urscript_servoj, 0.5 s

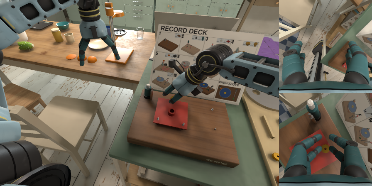R joints 104 11 -104 81 -72 56 -97, 513 95 99, 13 40 -91, 95 -30 0, 17, tips 19 -17 131, 19 16 131, -19 17 131, -19 -18 131. L joints 126 65 -108 90 -76 105 -20, 468 380 214, -1 0 -100, 71 -70 -1, 112, tips 19 66 131, 19 -66 131, -19 -66 131, -19 66 131. Torso joints 650. Base. Camera 126 39 492, 62 31 -72, 45 -89 0
servoj([1.8206, 0.1954, -1.8212, 1.4131, -1.2480, 0.9817, -1.6897]) # right
rq_move(217) # right
set_thumb([0.019, -0.017, 0.131]) # right
set_index([0.019, 0.016, 0.131]) # right
set_middle([-0.019, 0.017, 0.131]) # right
set_ring([-0.019, -0.018, 0.131]) # right
servoj([2.1967, 1.1368, -1.8880, 1.5732, -1.3180, 1.8300, -0.3537]) # left
rq_move(0) # left
set_thumb([0.019, 0.066, 0.131]) # left
set_index([0.019, -0.066, 0.131]) # left
set_middle([-0.019, -0.066, 0.131]) # left
set_ring([-0.019, 0.066, 0.131]) # left
set_torso([0.650])
set_base([0.000, 0.000, 0.0000])

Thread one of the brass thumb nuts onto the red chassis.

servoj([1.8058, 0.1923, -1.8322, 1.4164, -1.2634, 0.9618, -1.6836]) # right
set_thumb([0.019, -0.016, 0.131]) # right
set_middle([-0.019, 0.004, 0.127]) # right
set_ring([-0.019, -0.005, 0.127]) # right
set_base([0.000, 0.000, -0.0001])
